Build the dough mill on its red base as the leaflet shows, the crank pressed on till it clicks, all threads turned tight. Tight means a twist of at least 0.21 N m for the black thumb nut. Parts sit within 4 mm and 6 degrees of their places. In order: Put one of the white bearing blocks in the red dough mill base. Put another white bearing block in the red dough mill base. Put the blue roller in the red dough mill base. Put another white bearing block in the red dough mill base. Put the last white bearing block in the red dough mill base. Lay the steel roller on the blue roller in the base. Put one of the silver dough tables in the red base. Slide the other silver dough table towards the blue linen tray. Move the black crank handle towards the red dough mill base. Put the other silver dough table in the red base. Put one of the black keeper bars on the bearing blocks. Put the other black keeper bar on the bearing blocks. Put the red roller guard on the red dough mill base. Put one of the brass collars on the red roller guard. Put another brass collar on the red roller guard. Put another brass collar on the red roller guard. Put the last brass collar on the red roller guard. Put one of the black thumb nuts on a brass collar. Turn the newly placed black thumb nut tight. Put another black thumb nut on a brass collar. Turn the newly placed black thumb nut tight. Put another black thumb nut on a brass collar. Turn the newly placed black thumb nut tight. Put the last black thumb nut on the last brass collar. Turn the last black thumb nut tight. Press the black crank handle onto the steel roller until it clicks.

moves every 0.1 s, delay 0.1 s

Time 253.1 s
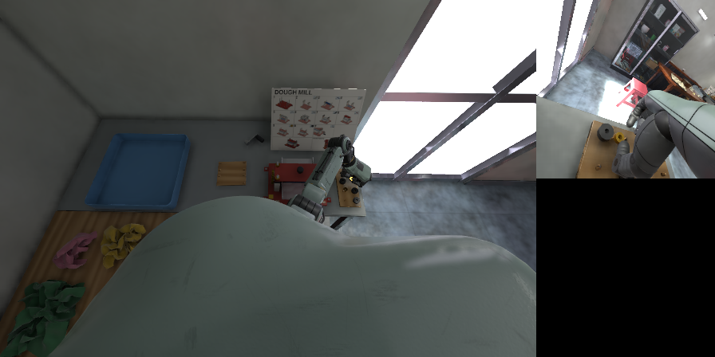C563 R601719359503600498593497464018t522531628i523582630m508553590r487548579e525648294

R499502501
R499505502
R500511501
R500515500
R500511500
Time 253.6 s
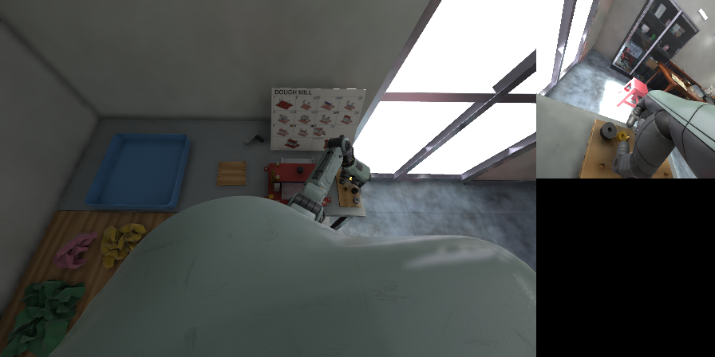C563 R601723359503600498593496464018t522531628i523582630m508553590r487548579e526646296

hold
Rt501501500i500498500m500500499
Rt501505499i501494498m500500496r500500497
Rt501509498i501491497r500500496
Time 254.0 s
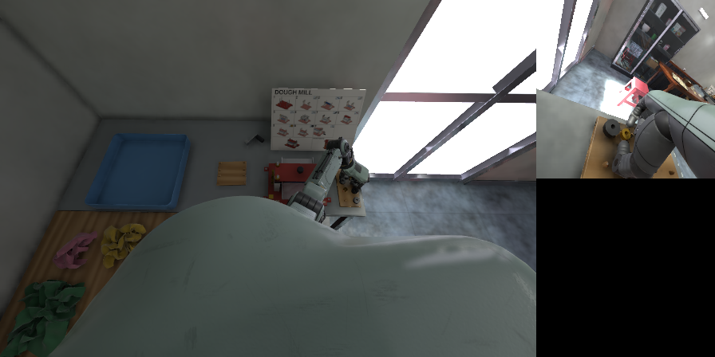C563 R601724359503600498593497464015t522532627i523579629m508553588r487549579e526646296

Rm500500496
Ri501496499m500500496r500500497
Rt500502501i500498501m500500496r500500497
R500499500i500498501m500500496r500500497
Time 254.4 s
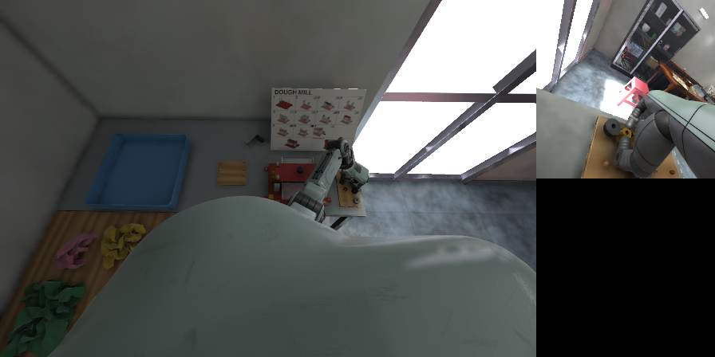C563 R601724359503600498593497464005t523539626i524573628m508553583r487549575e526646296

R500495500t500503500i500497500m500500496r500501497
R500490499t500504499i501495499m500500496r500501497
R498483499500499500500t500505499m500500497r500501497
R494477498500497500500i501495499m500501497r500501497
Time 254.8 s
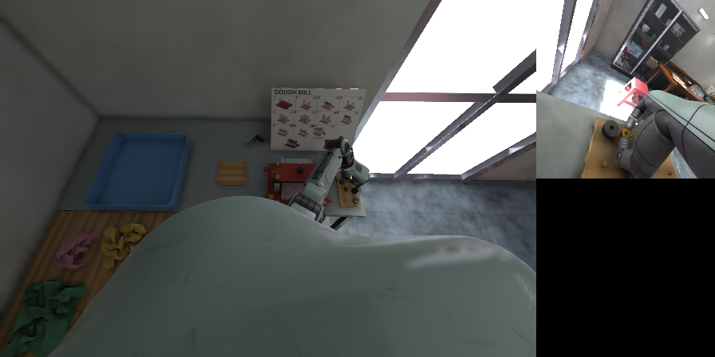C563 R600720359503600499594497465004t523539628i524572629m508553578r487550570e525648294

R489474497500492500500t501506498i501495498
R484473495500487500500i501494498r500501498
R481473494500485500500r500502499
R479473493500484500500t500506498
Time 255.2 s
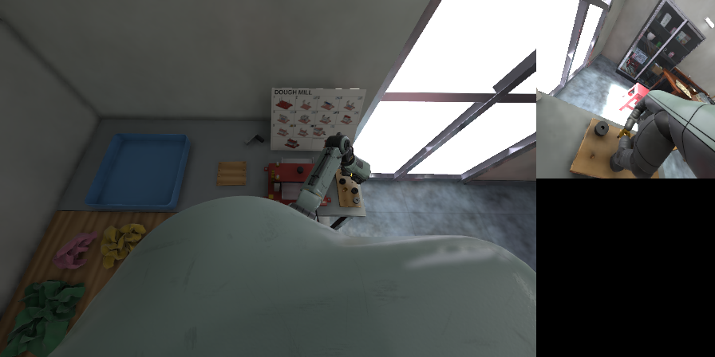C563 R595709358503600499598496478004t523540628i524572630m508554576r487551568e518654284

R475473492500481500500
R472473492500478500500
R470472491499476500500
R466470490499473501500
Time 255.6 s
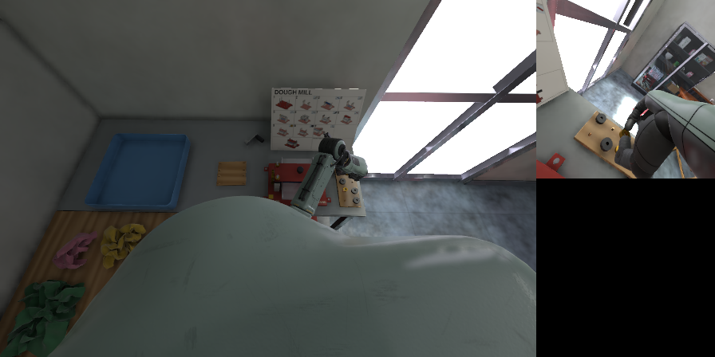C563 R584697354504600500600496509004t523540628i524572630m508554576r487552567e510660272

R461470489500470501500
R460474488500469501500
R462482488500469501500
R469494490500474501500
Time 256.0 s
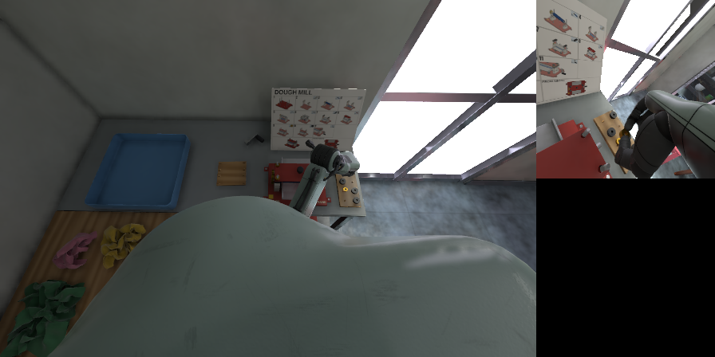C563 R565684349504600502583496556004t522540628i524572630m508554576r487552567e503664258

R480509494500484501500
R490515498500492501500
R496509500
hold
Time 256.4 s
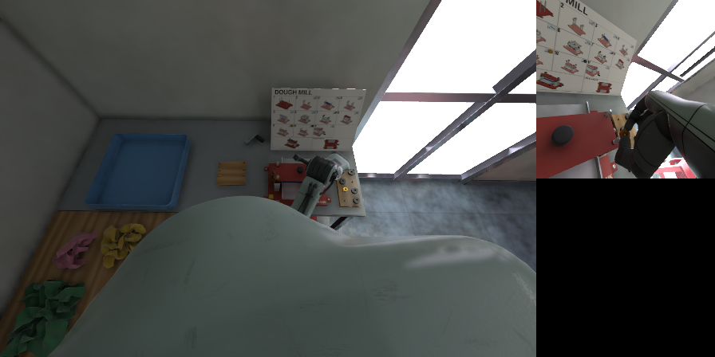C563 R559688347503600502573496569004t522540628i524572630m508554576r487552567e500664252

R500500500
hold
R500500500499500499500
R500501499498500498500
R500506499498500497500
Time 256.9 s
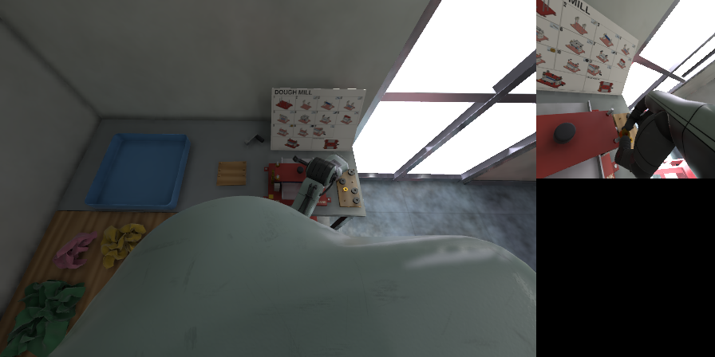C563 R559688347504600501573496569004t522540628i524572630m508554576r487552567e500664253

R500514499
R500519500
R500518500i501493497
R500513500
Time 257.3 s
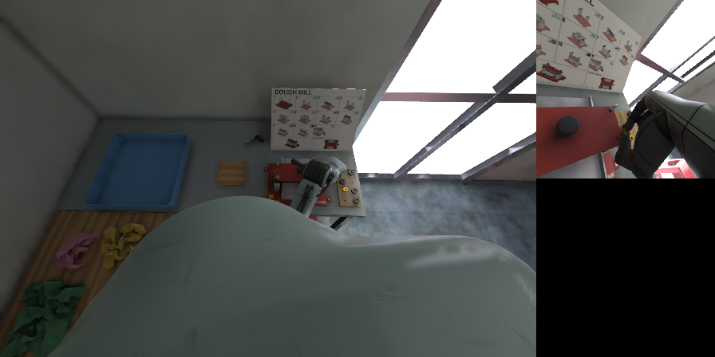C563 R560694347506600500573496569004t522540628i524572630m508554576r487552567e499664251

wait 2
R500501500t501505499i501495498
Rt500502499i500498499
Rt500499500i500501500
hold
Rt500499500i500501500
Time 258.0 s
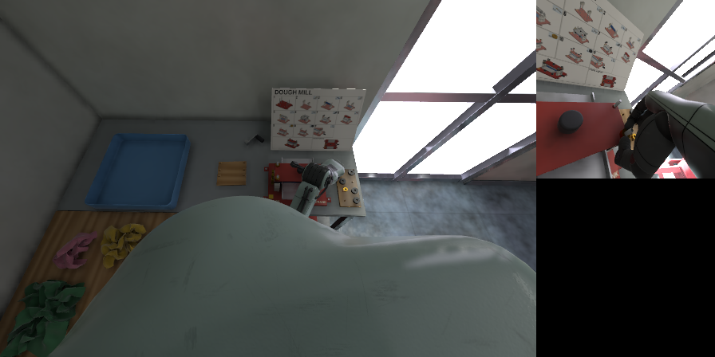C563 R559697347506600500573496569006t522538628i524573630m508554576r487552567e498665250

Rt500499500i500501500
Rt500497500i499503500
Rt500493501i499508500m500499503r500499503
Rt500493501i498510500m500499508r500498506
Rt500496500i499508500m500498509r500499506
